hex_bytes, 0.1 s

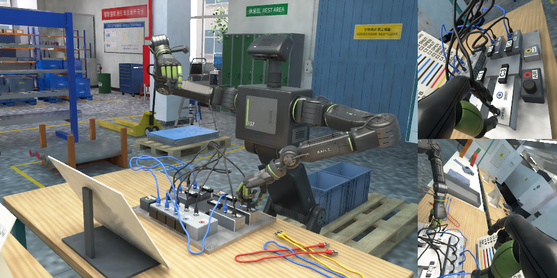R -120 140 1438, 11 97 -23, 39 -26 -88, 49, tips 15 3 124, 15 90 125, 6 44 74, -10 40 66, -21 39 59. L 166 518 1270, -6 99 11, 98 8 -18, 31, tips 15 -28 124, 24 -71 125, 6 -78 127, -10 -40 66, -22 -39 59. Base. Camera 612, 1 23 97, 100 -3 0

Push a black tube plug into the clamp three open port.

8008008008008008007E58008008008008008008008008008008008008008008007F87F778680080080098280081D8007FA7DA7FB8008137F7800800800800800800800800800
